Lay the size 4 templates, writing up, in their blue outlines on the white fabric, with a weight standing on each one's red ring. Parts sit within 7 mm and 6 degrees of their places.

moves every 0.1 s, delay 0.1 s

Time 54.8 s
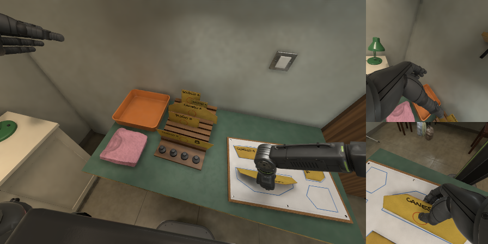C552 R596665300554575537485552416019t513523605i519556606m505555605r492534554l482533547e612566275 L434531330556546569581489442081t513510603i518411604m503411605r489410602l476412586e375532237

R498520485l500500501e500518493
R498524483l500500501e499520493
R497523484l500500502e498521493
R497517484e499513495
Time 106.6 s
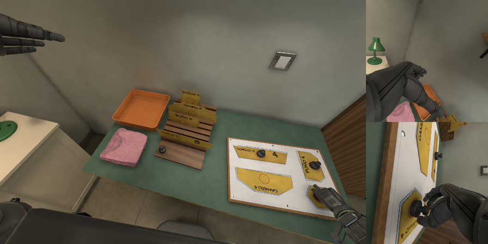C552 R651674285560574530455500589034t513516604i520564605m505562605r491534552l482533548e613592201 L434532330556546569581489442081t513510603i518411604m503411605r489410602l476412586e375532238

Rl500500501
Ri500499500r500500502
hold
R499499499l501500501
R498495499
R496489499
R489482499500498500500
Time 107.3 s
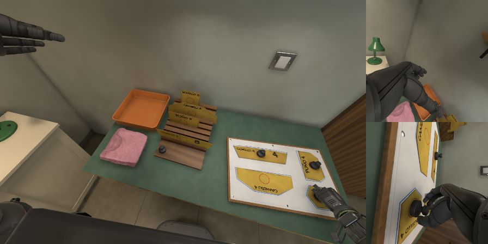C552 R650674285560574530455500589032t512516604i520562605m505561605r491533556l482533550e613592200 L434532330556546569581489442081t513510603i518411604m503411605r489410602l476412586e375532238

R480477501499497500500t500499500i500502500m500502500
R465476506498493500500
R451479511497490499500
R440484516496487500500t500499500
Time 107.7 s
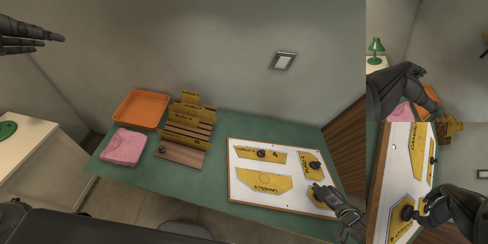C552 R644667286559574532452501588034t512516604i520563605m505563605r491533556l482533550e615586197 L434532330556546569581489442081t513510603i518411604m503411605r489410602l476412586e375532238

R433488518496486500500
R431491519496485500500
R430493519497485500500
R430495519497485500500
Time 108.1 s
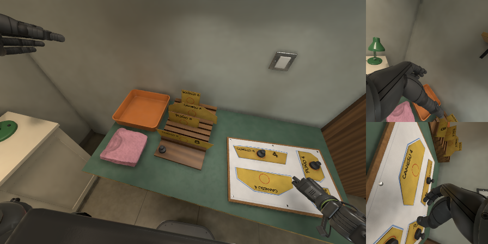C552 R622662292554575537439505579035t512515604i520563605m505563605r491533556l482533550e619581200 L434532330556546569581489442081t513510603i518411604m503411605r489410602l476412586e375532238

R430496519497485501500e504510526
R430496519497484501500e501515528
R430497520497484501500
R430497520498484501500
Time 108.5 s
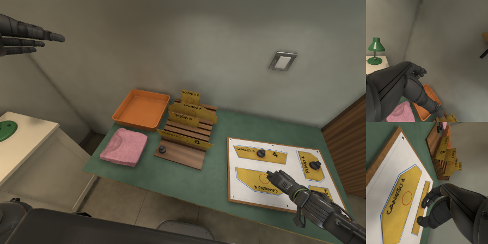C552 R598661299548577543426508567036t512515604i520563605m505563605r491533556l482533550e620585208 L434532330556546569581489442081t513510603i518411604m503411605r489410602l476412586e375532238

R430497520498484501500
R429497520499484502500
R429498520499484501500
R429498520499484501500
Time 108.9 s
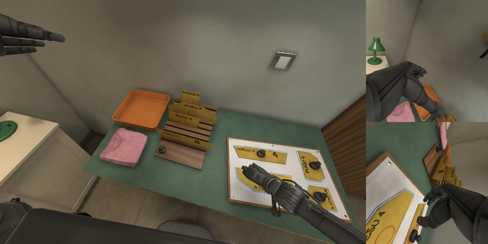C552 R574660306539578549415510552036t512515604i520563605m505563605r491533556l482533550e617594218 L434532330556546569581489442081t513510603i518411604m503411605r489410602l476412586e375532237

R429498521500484501500
R430498521500484502500
R430499521500484502500
R430499521500484502500
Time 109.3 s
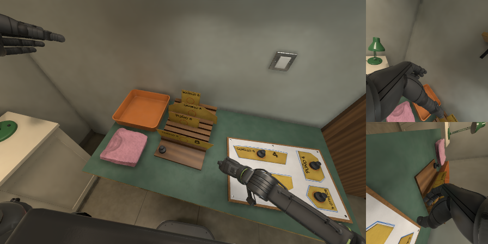C552 R549660314529579555407509536036t512515604i520563605m505563605r491533556l482533550e608606230 L434532330556546569581489442081t513510603i518411604m503411605r489410602l476412586e375532237

R430500521501484502500
R430500521501484503500
R431500521501484503500
R431500522502485503500
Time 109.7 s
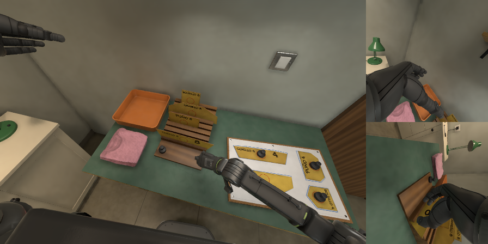C552 R525660321517579559402507518036t512515604i520563605m505563605r491533556l482533550e596614245 L434532330556546569581489442081t513510603i518411604m503411605r489410602l476412586e376532237

R432501522502485503500
R432503523503485503500
R433504524503485503500
R436506524503485503500
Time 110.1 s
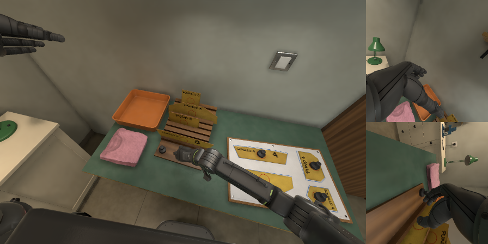C552 R500661329503578562400504500036t512515604i520563605m505563605r491533556l482533550e581616260 L434532330556546569581489442081t513510603i518411604m503411605r489410602l476412586e376532237

R441507524503486503500
R454506520503489503500
R467505515502492502500
R483502508
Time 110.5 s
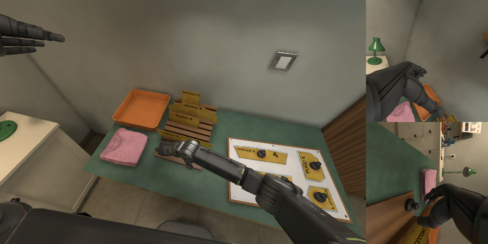C552 R479663338491576564401502484036t512515604i520564605m505563605r491533556l482533550e566612274 L434532330556546569581489442081t513510603i518411604m503411605r489410602l476412586e376532237

R493500503
hold
hold
hold
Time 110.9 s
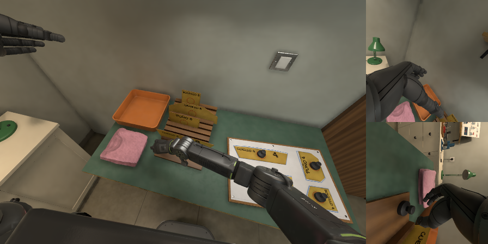C552 R475664340488575565402501480036t512515604i520564605m505563605r491533556l482533550e561610277 L434532330556546569581489442081t513510603i518411604m503411605r489410602l476412586e376532237

R500507502
R500515504500499501500
R499522506
R500523507t500503500i500497500m500498500
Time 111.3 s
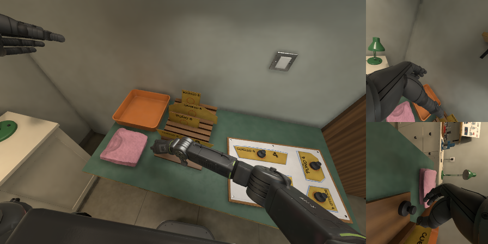C552 R474666341487575564402501480036t512515604i520564605m505563605r491533556l482533550e560610278 L434532330556546569581489442081t513510603i518411604m503411605r489410602l476412586e376532237

R500519505t500505500i500495500m500495500
R501514504
Rt500504500i500495500m500495500
R501503500t500504500i500495500m500495500
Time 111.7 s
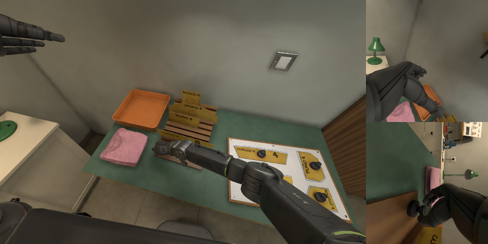C552 R474674343486575564402500479028t512519604i520559605m505559605r491533556l482533550e556608280 L434532330556546569581489442081t513510603i518411604m503411605r489410602l476412586e376532237

Rt500504500i500495500
Rt500504500i500495500m500495500
Rt500504500i500495500m500495500
Rt500499500i500495500m500495500
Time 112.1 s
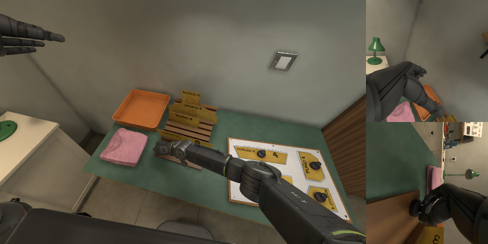C552 R474675343486575565402500479019t512523605i520554605m505554605r491533556l482533550e555607281 L434532330556546569581489442081t513510603i518411604m503411605r489410602l476412586e376532237

Ri500495500m500501500
Rt501505499i500499499m500498499
Rt501514497i499497499m500496498r500500498l500500499
Rt502520494i499494497m499492496l500500498
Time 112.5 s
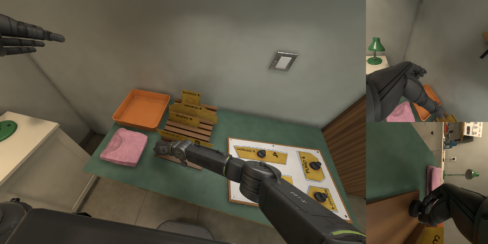C552 R474675343486575564402500479017t512521605i520550606m505553605r491533556l482533550e555607281 L434532330556546569581489442081t513510603i518411604m503411605r489410602l476412586e376532237

Rt502519494i498493497m499491496r500500497
Ri498492497m499490496l501500498
R501498498r500500498l501500498
Rr500500498
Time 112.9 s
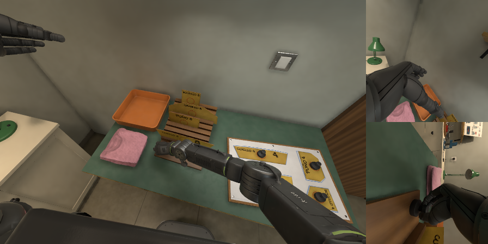C552 R474675343486575564402500479013t513525604i520550605m505552605r491533553l482533548e555607280 L434532330556546569581489442081t513510603i518411604m503411605r489410602l476412586e376532237

Rr500500498l500500498
hold
Rt501518494r500500498l500500498
hold
R501497498r500500498l500501498
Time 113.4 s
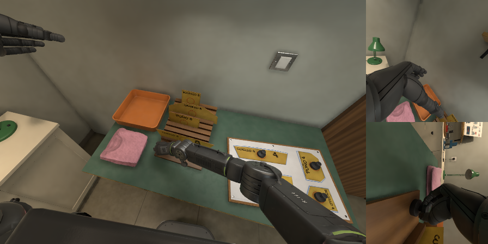C552 R474674343486575564402500479013t513525604i519550605m505552605r492533550l482533545e555608280 L434532330556546569581489442081t513510603i518411604m503411605r489410602l476412586e376532237

R503492498500501500500
R511486495499502500500
R523479492499505500500r500501499l500501499
R539476487499508499500 L502499498
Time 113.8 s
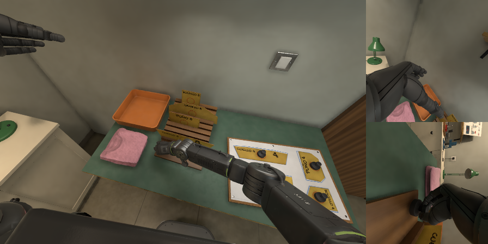C552 R476672342487576564402500481013t513525604i519550605m505552605r492533549l482534544e557608279 L434532330556546569580489442081t513510603i518411604m503411605r489410602l476412586e376532237

R555477483499512499500
R566482480500514499500
R572487478500514499500t500518494r500501499e553512454
R573492477499514498500e550507453
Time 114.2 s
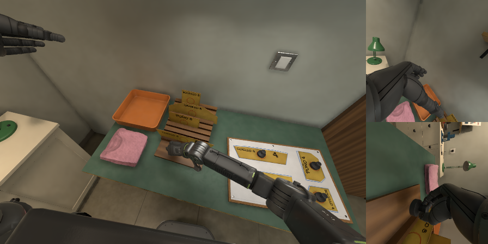C552 R494665337497577564400501494013t513525604i519550605m505552605r492534548l482535543e574613269 L434532330556546569580489442081t513510603i518411604m503411605r489410602l476412586e376532237

R573494477499515498500e547501454
R573496477499515498500e546495455
R573497477500515499500r499501500
R574498477500515499500
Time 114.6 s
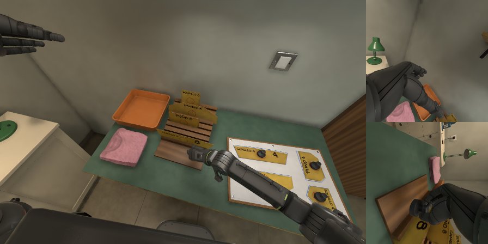C552 R520662329509577563401503511013t512525604i519550605m505552605r492535547l482535543e591614253 L434532330556546569580489442081t513510603i518411604m503411605r489410602l476412586e376532237

R574499477500515500500
R574500476500515500500
R573501476501514500500
R573502477501514499500
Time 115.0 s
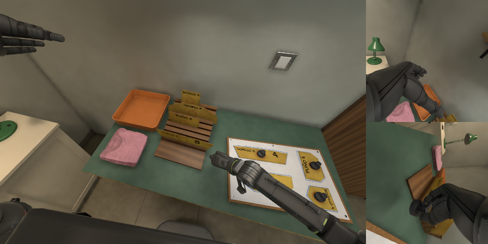C552 R545662321520578560404503529013t512525604i519550605m505552605r491536547l482535543e605608238 L434532330556546569580489442081t513510603i518411604m503411605r489410602l476412586e375532237

R573503477501515499500
R573504477501515500500
R573506477502515500500
R571510478502514500500
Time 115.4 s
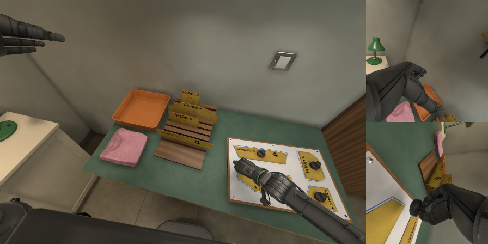C552 R571663313530577556411502545013t512525604i519550605m505552605r491536547l482535543e614599223 L434532330556546569580489442081t513510603i518411604m503411605r489410602l476412586e375532237

R567514479502514500500
R557516482502513500500t500517494
R543515485502510500500
R527511490501507500500
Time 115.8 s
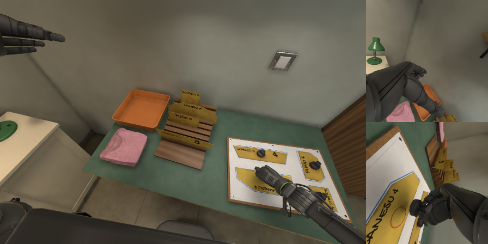C552 R593668307538576553419500558013t512525604i519550605m505552605r491536547l482535543e616593213 L434532330556546569580489442081t513510603i518411604m503411605r489410602l476412586e375532238

R513506494
hold
R501500499
hold
hold
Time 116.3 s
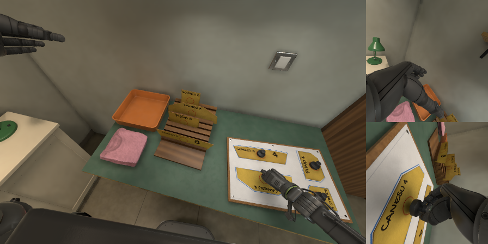C552 R598670305540576551421500562013t512525604i519550605m505552605r491536547l482535543e615594210 L434532330556546569581489442081t513510603i518411604m503411605r489410602l476412586e375532237

hold
hold
R499500501
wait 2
R499499499
hold
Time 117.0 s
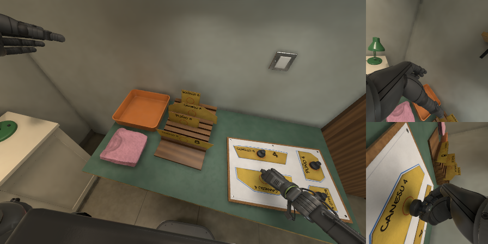C552 R598670305540576551421500562013t512525604i519550605m505552605r491536547l482535543e615594210 L434532330556546569581489442081t513510603i518411604m503411605r489410602l476412586e375532237

hold
R499503498t499517494m500489495
R498508498
R498510498
R498509498t500513496i500495498m500492496
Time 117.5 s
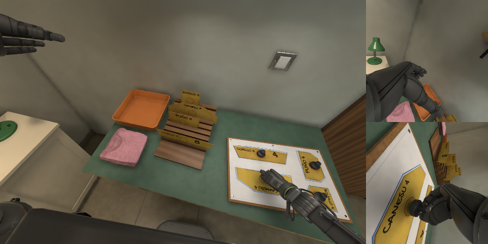C552 R598672305540576551422500562013t511525604i519549605m505552605r491536547l482535543e614595210 L434532330556546569581489442081t513510603i518411604m503411605r489410602l476412586e375532238

Rt500505499i500498500m500497499
R499502499t501500500i500501500m500501500
Rt500499500i499502500m500501500
Rt500499500i499503500m500502500
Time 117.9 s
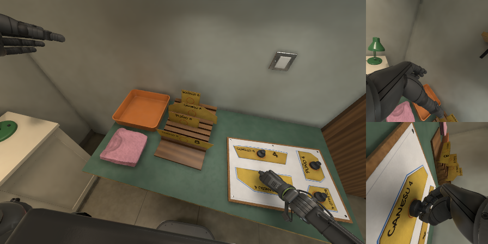C552 R598674305540576552421500562016t511523605i520550605m505553605r491536547l482535543e613597210 L434532330556546569581489442081t513510603i518411604m503411605r489410602l476412586e375532238

Rt500498500i500503500m500502500
Rt500495500i500507500m500506500r500500501l500500501
Rt501493500i500509500m500507500r500499504
Rt501495500i500507500r500499503l500498504
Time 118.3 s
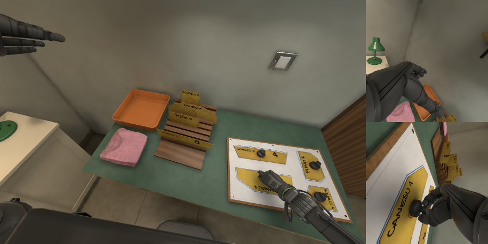C552 R598674305540576551421500562024t511520605i519556605m505558605r491535548l481535543e613597210 L434532330556546569581489442081t513510603i518411604m503411605r489410602l476412586e375532238

Rt501498500r500499506l501497504
Ri501501500l501499504
Rr500499504l501500503
Rr500500502
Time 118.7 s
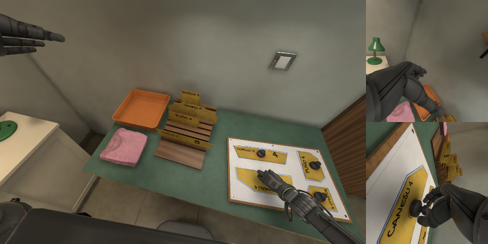C552 R598674305540576551421500562032t512516605i520561605m505562605r491534554l482533548e613597210 L434532330556546569581489442081t513510603i518411604m503411605r489410602l476412586e375532238

hold
Rl500500501
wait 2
R500495499
R499489498
R498478496
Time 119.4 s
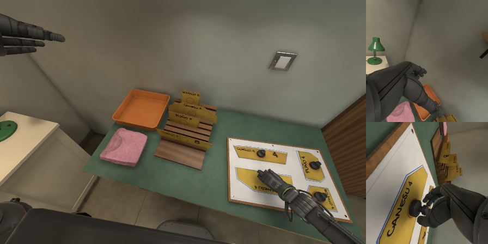C552 R598673305541576551422500562032t512516605i520561605m505562605r491534555l482533550e613597210 L434532330556546569581489442081t513510603i518411604m503411605r489410602l476412586e375532238

R497467495t501498500i500503500m500503500
R498454496t501492500i500509500m500508500
R499445497t500487500i500514500m500513500
R500440498t500483500i500517500m500516500
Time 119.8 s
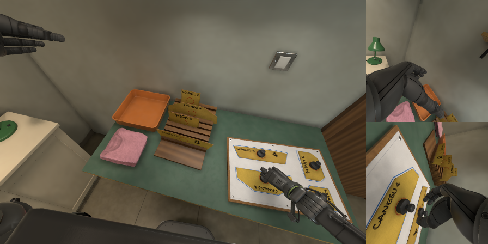C552 R597661303541576551422500562042t513512605i520567605m505567606r491534555l482533550e617590207 L434532330556546569581489442081t513510603i518411604m503411605r489410602l476412586e375532238

R500441499t500482500i500517500m500518500e518457497
R499451500t500485499m500515500
R499464500i500506499
R499480500t500496499i500503499
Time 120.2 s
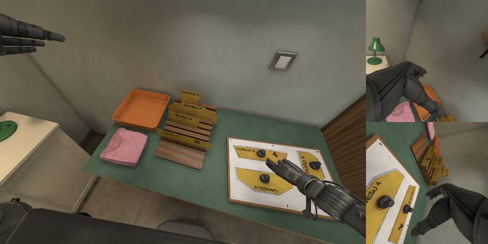C552 R597642303540576551421500562081t513492604i520586605m505587606r491534555l482533550e623576206 L434532330556546569581489442081t513510603i518411604m503411605r489410602l476412586e375532238

R500491500
Ri500504499
hold
hold
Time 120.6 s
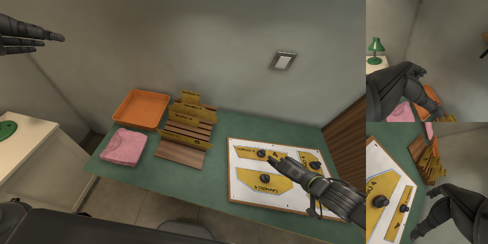C552 R597639303540576551421500562081t512489603i520588605m505589606r491534555l482533550e625572206 L434532330556546569581489442081t513510603i518411604m503411605r489410602l476412586e375532238

hold
hold
hold
hold
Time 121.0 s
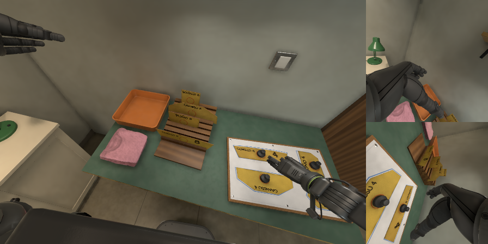C552 R597639303540576551421500562081t512489603i520589604m505589606r491534555l482533550e625572206 L434532330556546569581489442081t513510603i518411604m503411605r489410602l476412586e375532238

hold
hold
hold
hold
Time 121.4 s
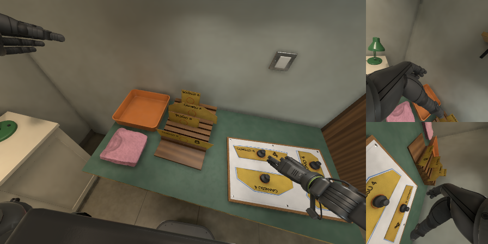C552 R597639303540576551422500562081t512489603i520589604m505589606r491534555l482533550e625572206 L434532330556546569581489442081t513510603i518411604m503411605r489410602l476412586e375532238

done
